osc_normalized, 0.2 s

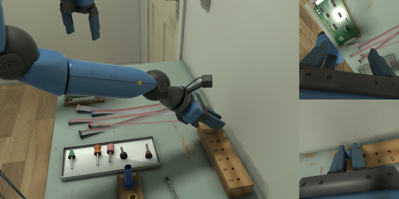R 552 -530 80, 57 -54 -62, -69 -73 0, 18. L 509 -60 235, 2 -1 -100, 15 -99 2, 94. Base. Camera -34 -754 596, 63 50 -59, 61 -79 0

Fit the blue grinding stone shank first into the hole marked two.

[0.000, -0.001, -0.032, 0.000, 0.000, 0.000, 1.00, 0.000, 0.000, 0.000, 0.000, 0.000, 0.000, -1.00, 0.000, 0.000, 0.000]
